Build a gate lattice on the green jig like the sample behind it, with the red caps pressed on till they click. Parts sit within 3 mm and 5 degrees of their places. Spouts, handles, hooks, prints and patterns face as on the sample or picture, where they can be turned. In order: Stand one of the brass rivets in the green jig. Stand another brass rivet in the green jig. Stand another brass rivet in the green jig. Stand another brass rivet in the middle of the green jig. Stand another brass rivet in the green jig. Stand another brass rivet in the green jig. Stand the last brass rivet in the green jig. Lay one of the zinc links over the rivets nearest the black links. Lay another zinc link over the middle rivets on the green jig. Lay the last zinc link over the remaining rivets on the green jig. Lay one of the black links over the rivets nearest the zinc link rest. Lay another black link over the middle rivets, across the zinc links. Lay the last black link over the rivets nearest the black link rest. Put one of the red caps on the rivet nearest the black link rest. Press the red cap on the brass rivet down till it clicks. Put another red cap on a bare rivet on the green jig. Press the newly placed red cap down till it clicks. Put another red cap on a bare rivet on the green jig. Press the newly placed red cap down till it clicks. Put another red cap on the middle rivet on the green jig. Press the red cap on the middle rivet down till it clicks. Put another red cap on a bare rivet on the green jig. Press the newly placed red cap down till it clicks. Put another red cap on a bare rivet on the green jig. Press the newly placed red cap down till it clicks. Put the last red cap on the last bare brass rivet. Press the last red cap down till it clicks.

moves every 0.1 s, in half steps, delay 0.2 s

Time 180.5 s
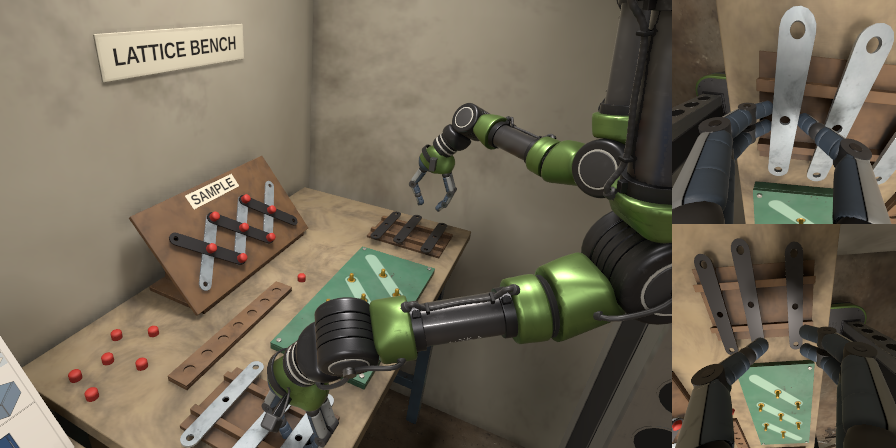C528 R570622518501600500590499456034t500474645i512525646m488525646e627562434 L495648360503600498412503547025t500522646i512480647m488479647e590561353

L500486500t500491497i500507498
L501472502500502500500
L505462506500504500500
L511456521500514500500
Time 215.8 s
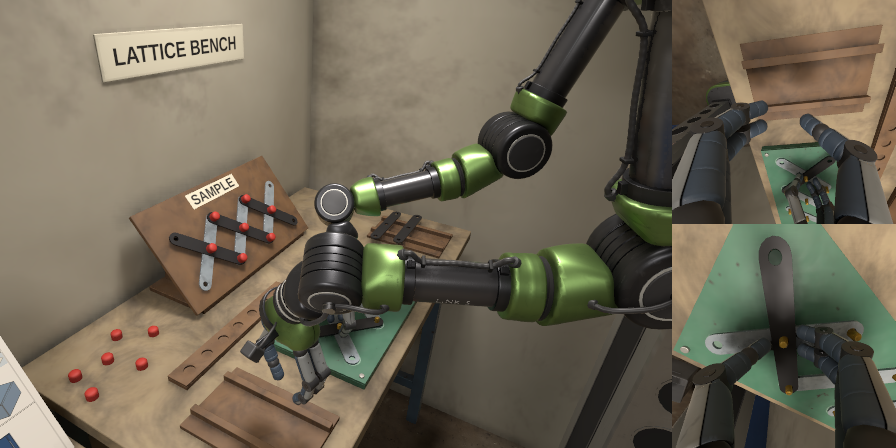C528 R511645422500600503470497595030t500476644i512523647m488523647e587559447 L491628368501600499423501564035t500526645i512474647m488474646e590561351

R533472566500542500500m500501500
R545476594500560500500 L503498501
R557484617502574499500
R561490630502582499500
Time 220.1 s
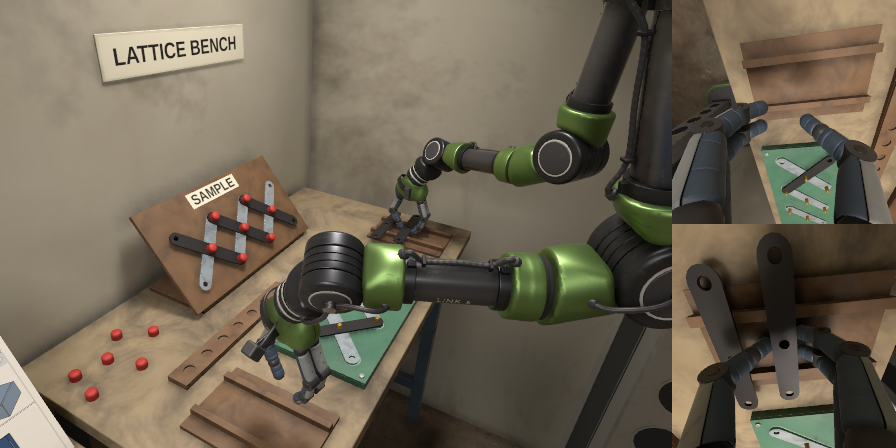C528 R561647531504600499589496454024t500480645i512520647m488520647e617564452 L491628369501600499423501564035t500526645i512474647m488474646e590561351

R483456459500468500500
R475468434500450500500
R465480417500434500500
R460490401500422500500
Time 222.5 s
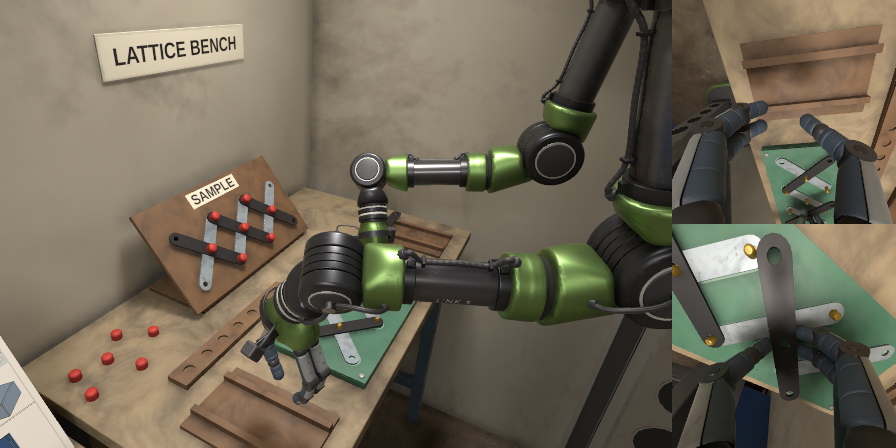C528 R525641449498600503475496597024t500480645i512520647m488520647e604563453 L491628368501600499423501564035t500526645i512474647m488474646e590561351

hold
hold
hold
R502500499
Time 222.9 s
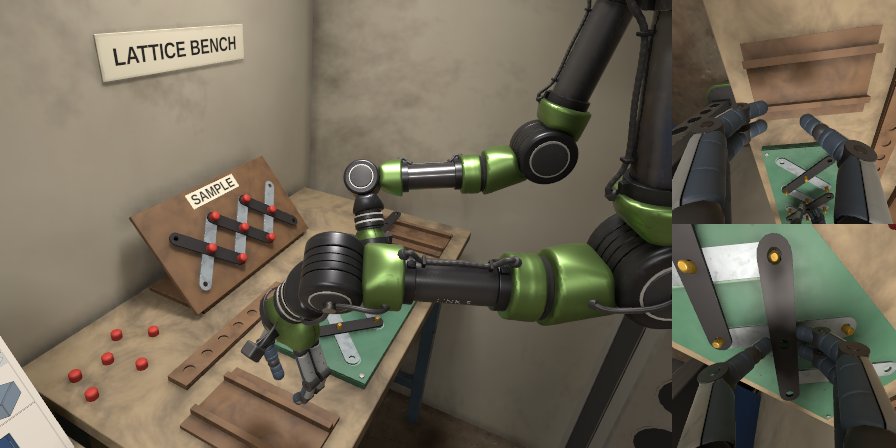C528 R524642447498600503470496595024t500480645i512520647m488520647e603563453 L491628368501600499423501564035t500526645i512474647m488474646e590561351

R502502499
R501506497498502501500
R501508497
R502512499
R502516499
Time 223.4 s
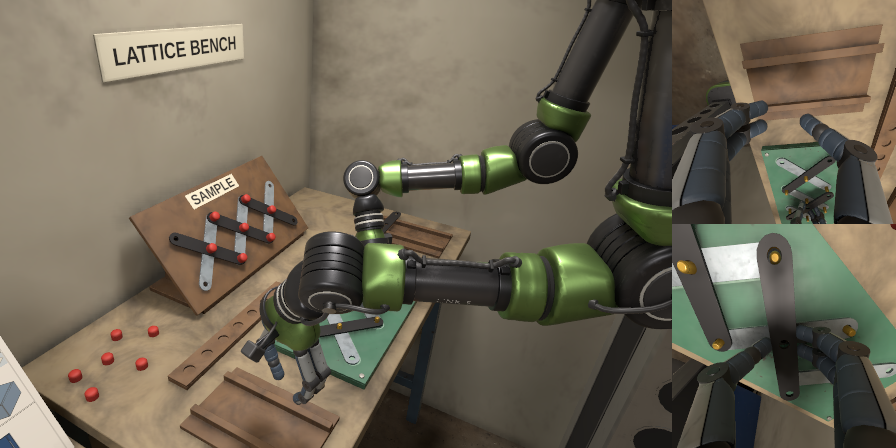C528 R524643447498600503470497595024t500480645i512520647m488520647e602563453 L491628368501600499423501564035t500526645i512474647m488474646e590561351

R502516499501500502500
R502512499
hold
R503506501
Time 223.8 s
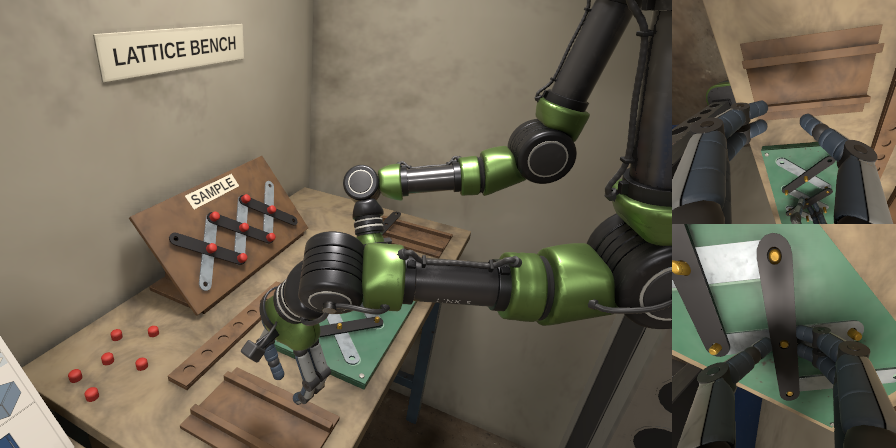C528 R524645447498600503471497596023t500480645i512520647m488520647e602563453 L491628368501600499423501564035t500526645i512474647m488474646e590561351

Rt500507498i500491497m500492498
hold
hold
R502502499t500504499i500496498m500496499
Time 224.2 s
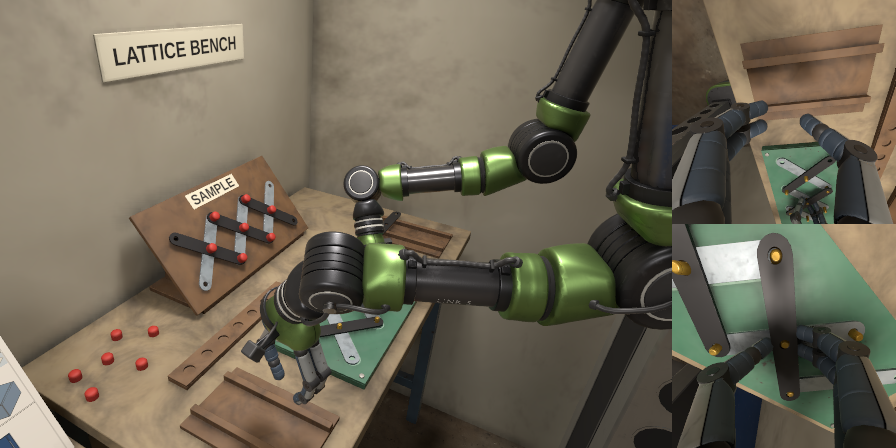C528 R524645447498600502471497596023t500480645i512520647m488520647e602563453 L492628368501600499423501564035t500526645i512474647m488474646e590561351

R502498499t500501500i500500501m500501500
Rt500499500i500502500m500502500
R502496499t500497500i500502500m500503500
R502492499t500496500i500504500m500503500
R503484501500502500500t500496500i500504500m500503500
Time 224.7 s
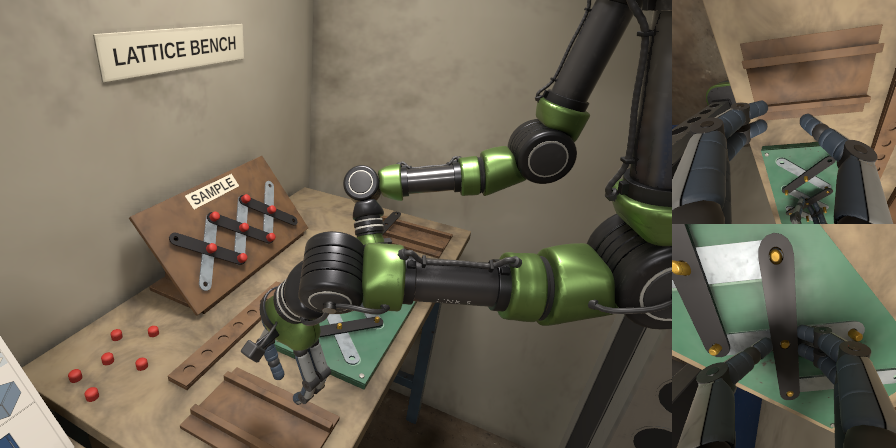C528 R524645447498600503471497596026t500479645i512522648m488523647e602563453 L491628368501600499423501564035t500526645i512474647m488474646e590561351

R506476512500510500500
R510470528500522500500i500501499
R514470553500542500500
R519476576500558500500t500499501
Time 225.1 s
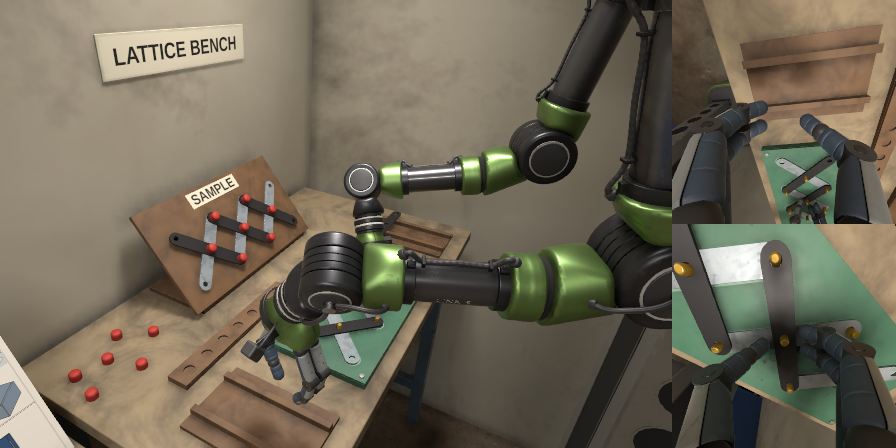C528 R524643448498600503473497596034t500475645i512526647m488525647e604563453 L491628368501600499423501564035t500526645i512474647m488474646e590561351

R525484595500574500500m500499500
R529490607500582500500i500499500
R530494613500588500500
R529496616500590500500
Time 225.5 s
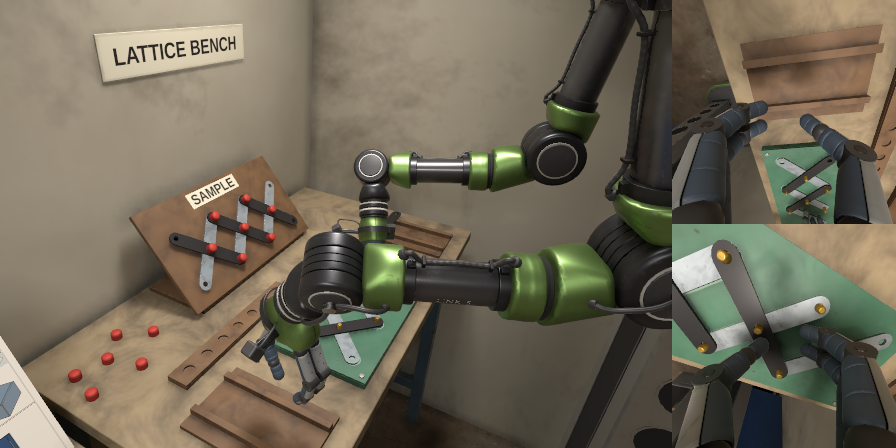C528 R527639459499600503503497600034t500474646i512526646m488525647e610564453 L491628368501600499423501564035t500526645i512474647m488474646e590561351

R531496615500590500500
R529496616502590499500
R531496615502590499500
R532498617502590499500
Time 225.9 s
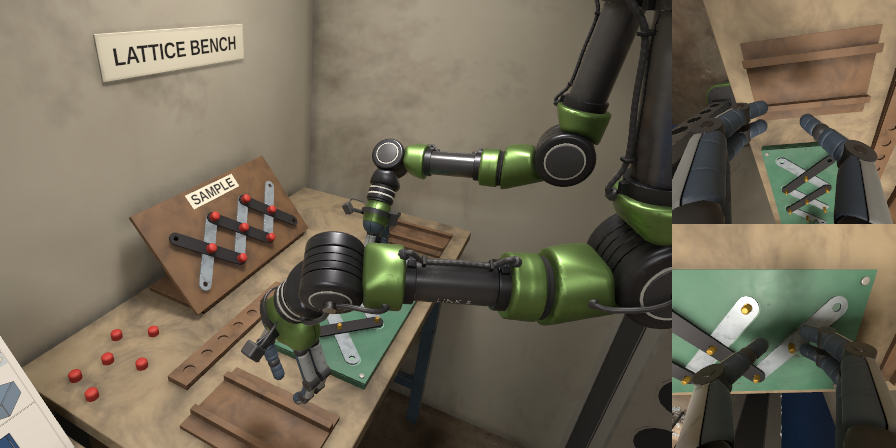C528 R531639477501600502549498587034t500474646i512525646m488525647e615564452 L491628368501600499423501564035t500526645i512474647m488474646e590561351

R532496617502590499500
R530496618502590499500
R529496616502588499500
R529496616502588499500
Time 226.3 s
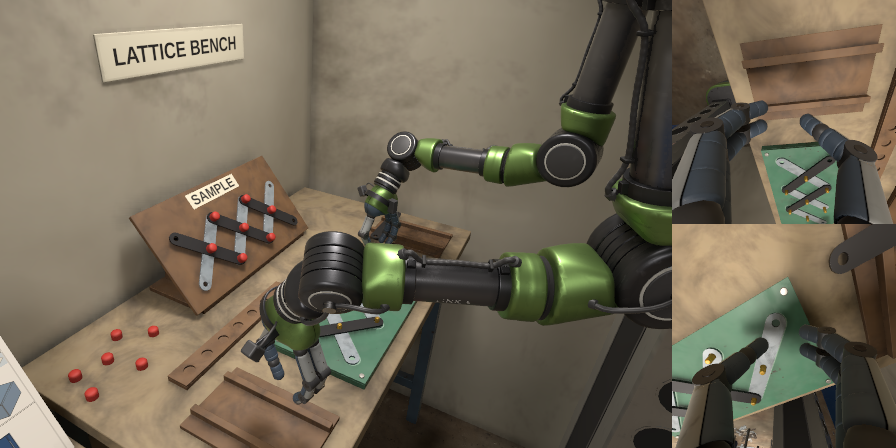C528 R536639495503600501584497554034t500474646i512525646m488525647e616564452 L491628368501600499423501564035t500526645i512474647m488474646e590561351

R529496616502590499500
R531496615502590499500
R530498613502588499500
R528500610502584499500
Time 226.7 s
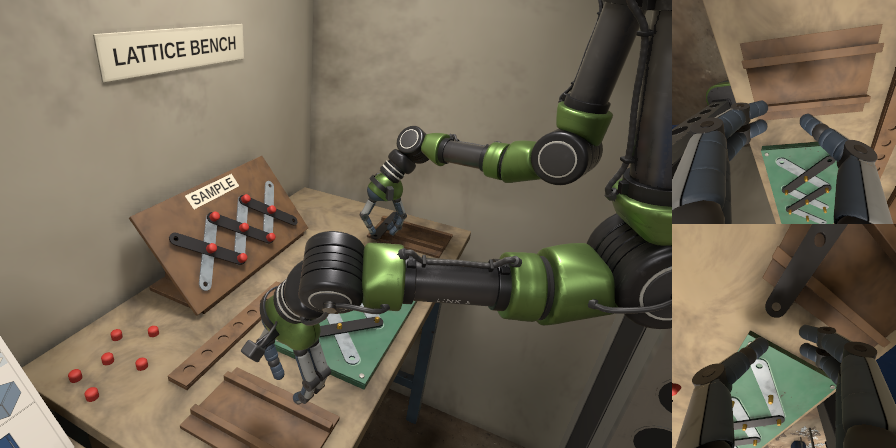C528 R540638513504600500600496509034t500474646i512525646m488525647e614564455 L491628369501600499423501564035t500526645i512474647m488474646e590561351

R524506593502572499500
R521510575502558499500
R514512549503538501500
R508512528503522501500
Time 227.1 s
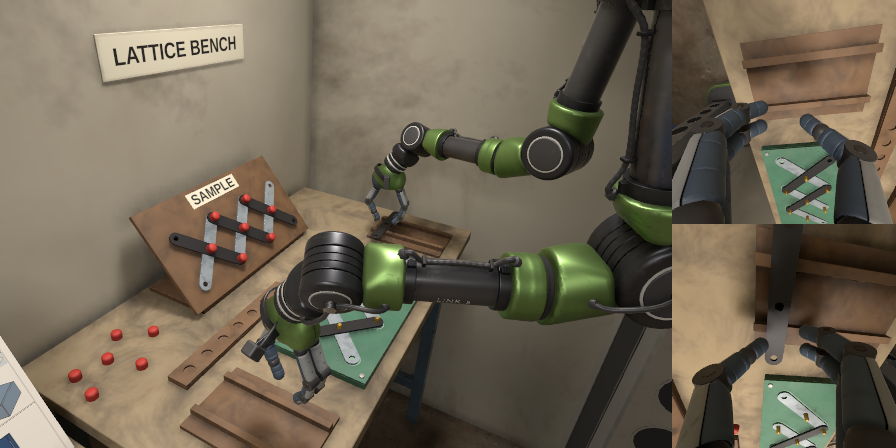C528 R544639530504600498594496466034t500474646i512525646m488525647e611563459 L492628369501600499423501564035t500526645i512474647m488474646e590561351

hold
R502504504500504500500
hold
R502500499
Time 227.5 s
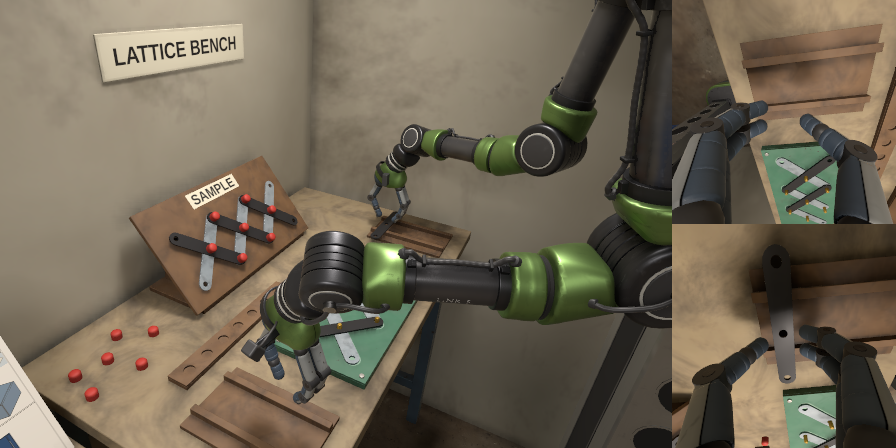C528 R546641535503600498589496454034t500474646i512525646m488525647e610563461 L492628369501600499423501564035t500526645i512474647m488474646e590561351

hold
hold
R501506497
R501512497
R500524496
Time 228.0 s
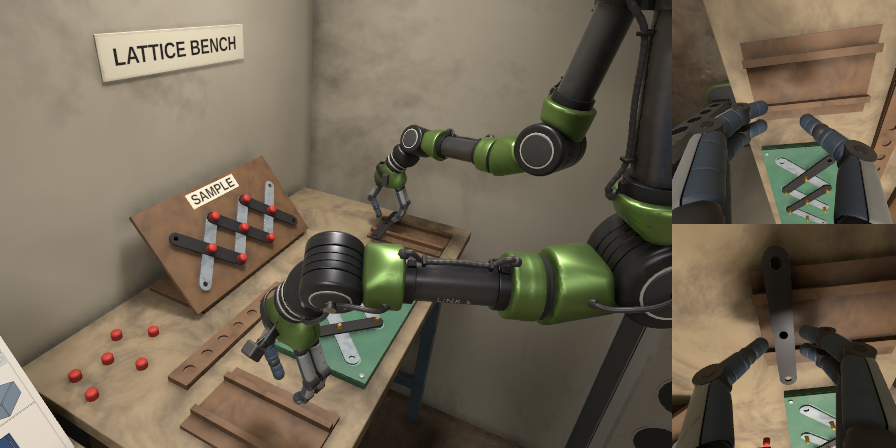C528 R546641535503600498588496453034t500474646i512525646m488525647e610563461 L492628369501600499423501564035t500526645i512474647m488474646e590561351

R500532496
R500532496
R501526497t500505500i500496500m500495500
R501516497i500495500m500494500
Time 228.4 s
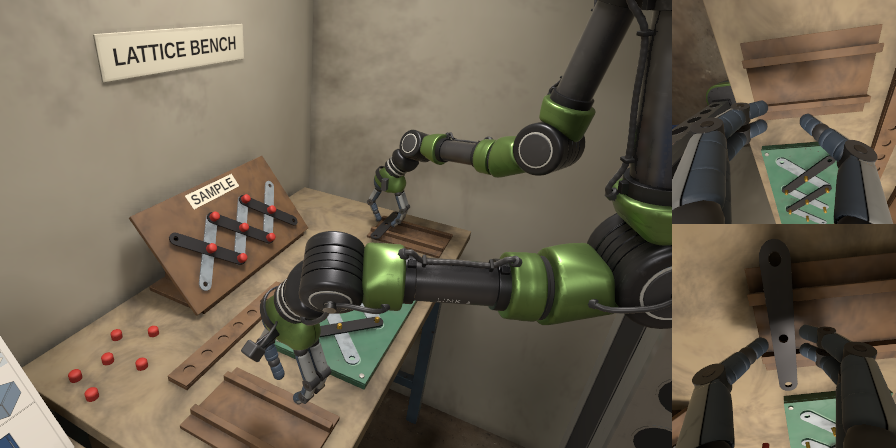C528 R545645534503600498588496453034t500474646i512525646m488525647e609563462 L491628369501600499423501564035t500526645i512474647m488474646e590561351

R502508499t500506500i500495500m500494500
R502504499t500506500i500495500m500494500
Rt500502499i500499500m500497499
Rt500505498i500497499m500495498
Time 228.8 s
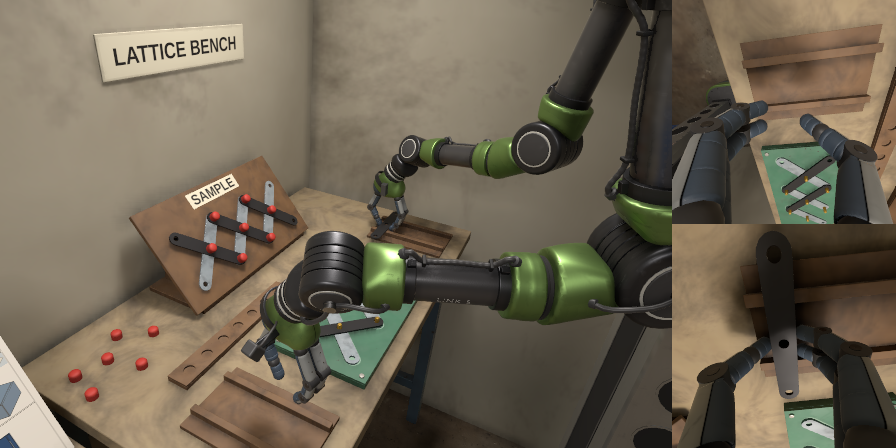C528 R545647534503600498588496453025t500479646i512521647m488520648e609563462 L492628368501600499423501564035t500526645i512474647m488474646e590561351

R502500499t500508497i500495498m500493497
R502494499t500509497i500494498m500492497
R502486499
R501474497502498499500
R499462494503494501500
R498456483501482502500
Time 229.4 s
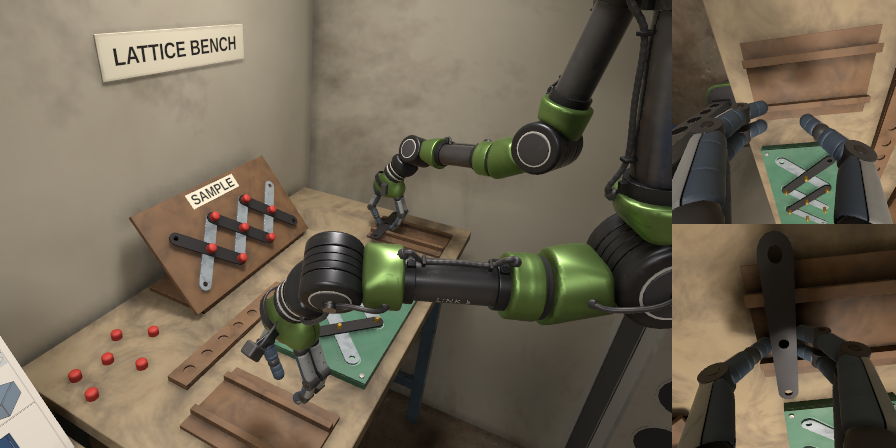C528 R546647534503600498588496453024t500479645i512520646m488520647e609563462 L491628369501600499423501564035t500526645i512474647m488474646e590561351

R498458470500468500500
R496468450500448500500
R493480436500432500500
R492488425500420500500
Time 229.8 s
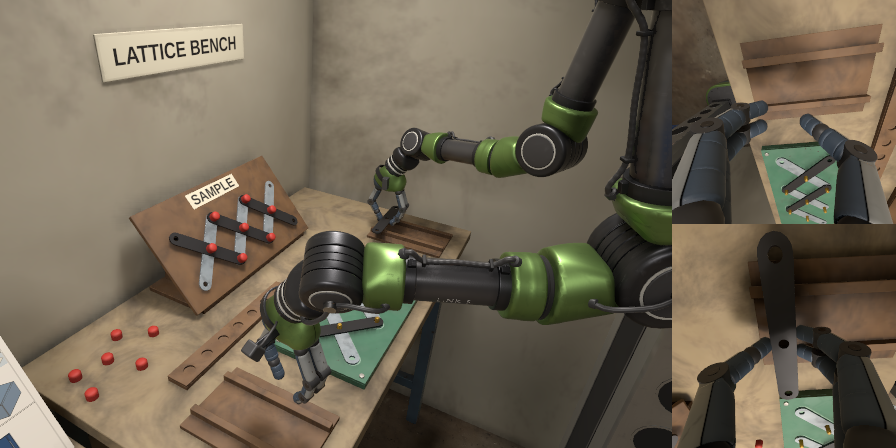C528 R545641532503600499593496463024t500479645i512520646m488520647e611563459 L492628369501600499423501564035t500526645i512474647m488474646e590561351

R490494421498414501500
R490496420498412501500
R490498420498412501500
R490498417498412501500
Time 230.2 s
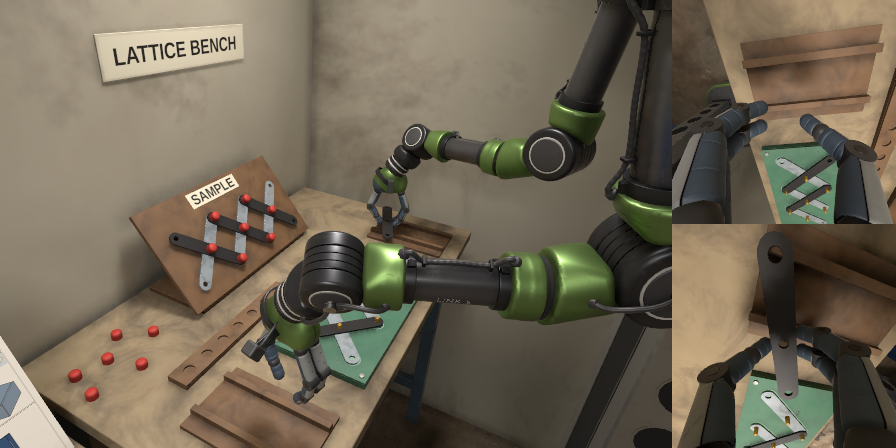C528 R544639521504600501600496504024t500479645i512520646m488520647e613564456 L492628369501600499423501564035t500526645i512474647m488474646e590561351

R492498416498412501500
R490498417498410501500
R491498419498410501500
R491498419498410501500
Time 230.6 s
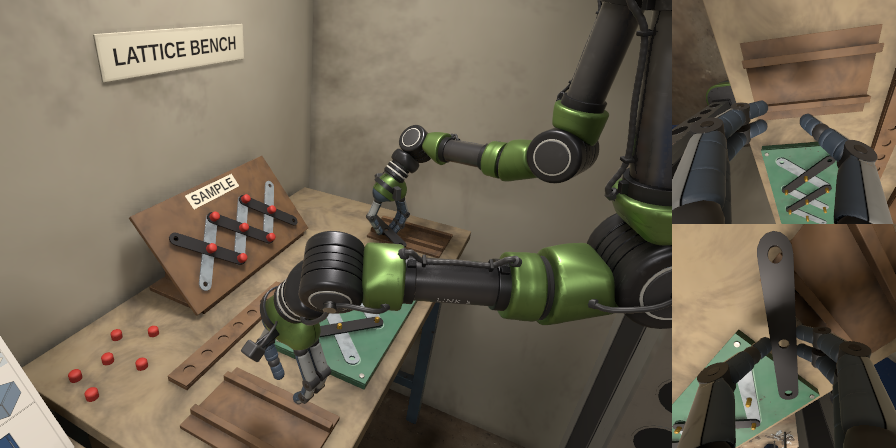C528 R542639508503600502587496549024t500479645i512520646m488520647e614564455 L491628369501600499423501564035t500526645i512474647m488474646e590561351

R491498419498412501500
R491498419500412500500
R490498417500412500500
R490498417500412500500
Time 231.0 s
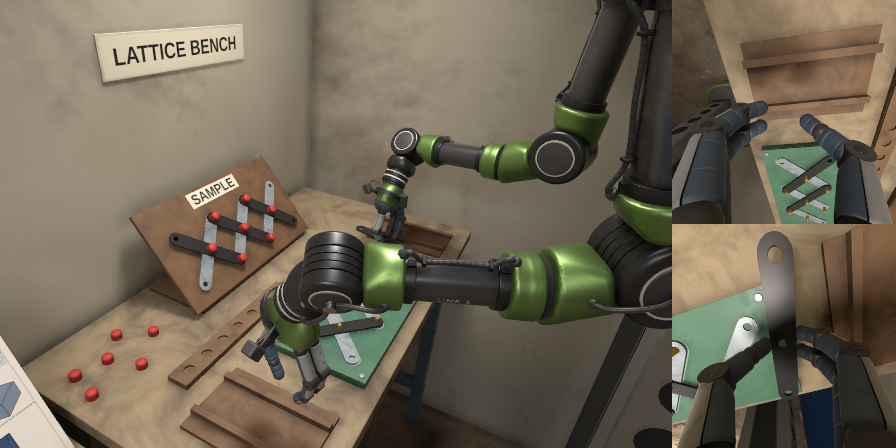C528 R540639496502600503554496584024t500479645i512520646m488520647e614564454 L491628369501600499423501564035t500526645i512474647m488474646e590561351

R493498418497412499500
R492500421497414499500
R493502427497420499500
R494508437498434501500
